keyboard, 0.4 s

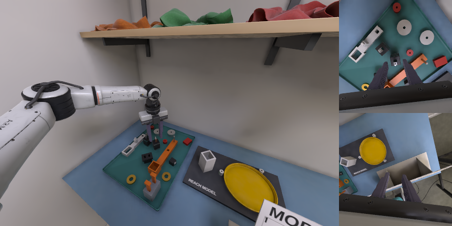R 367 206 65, 0 100 -1, 52 -1 -86, 40. L -76 441 450, 0 100 0, 90 0 43, 48. Base. Camera 530, 0 54 84, 100 0 0

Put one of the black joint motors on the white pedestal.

L> a1 f30
